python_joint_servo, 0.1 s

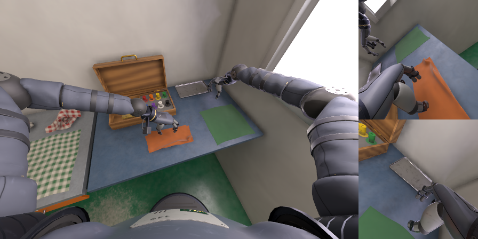R joints 86 34 -101 61 92 -40 4, 722 -217 102, 0 0 -100, 91 41 0, 58, tips 15 11 124, 23 83 126, 6 83 125, -10 40 66, -22 40 59. L joints 98 36 -125 108 90 -23 -5, 468 61 61, -1 0 -100, -30 95 1, 57, tips 15 -11 125, 24 -83 126, 6 -83 126, -10 -41 66, -21 -39 59. Torso joints 687. Base. Head 0 52. Camera 126 0 592, 62 0 -78, 0 -100 0
right.servo_j([1.508, 0.590, -1.770, 1.061, 1.601, -0.694, 0.068])
right.gripper.move(0.058)
right.move_thumb(0.015, 0.011, 0.124)
right.move_index(0.023, 0.083, 0.126)
right.move_middle(0.006, 0.083, 0.125)
right.move_ring(-0.010, 0.040, 0.066)
right.move_little(-0.022, 0.040, 0.059)
left.servo_j([1.716, 0.636, -2.186, 1.888, 1.576, -0.393, -0.079])
left.gripper.move(0.057)
left.move_thumb(0.015, -0.011, 0.125)
left.move_index(0.024, -0.083, 0.126)
left.move_middle(0.006, -0.083, 0.126)
left.move_ring(-0.010, -0.041, 0.066)
left.move_little(-0.021, -0.039, 0.059)
torso.move(0.687)
base.move(0.000, 0.000, 0.000)
head.move(-0.001, 0.901)

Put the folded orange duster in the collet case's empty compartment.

right.servo_j([1.507, 0.589, -1.771, 1.059, 1.601, -0.692, 0.067])
right.gripper.move(0.057)
left.servo_j([1.661, 0.614, -2.185, 1.873, 1.491, -0.373, -0.029])
left.move_thumb(0.015, -0.010, 0.124)
left.move_middle(0.006, -0.084, 0.125)
torso.move(0.688)
